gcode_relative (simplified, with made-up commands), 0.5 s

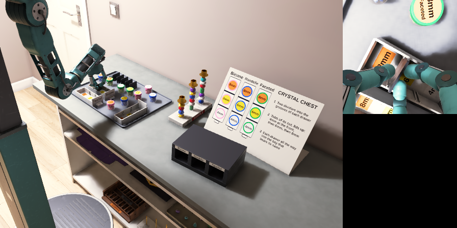R 433 171 896, 17 5 -98, 0 -100 -5, 15, tips 0 -16 153, 13 8 152, -13 8 152. Base. Camera -388 -1073 1728, 62 54 -57, 68 -74 3

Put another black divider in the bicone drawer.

G91 G1 X24.2 Y5.2 Z39.0 A-0.6 B1.2 C0.0 S14.2
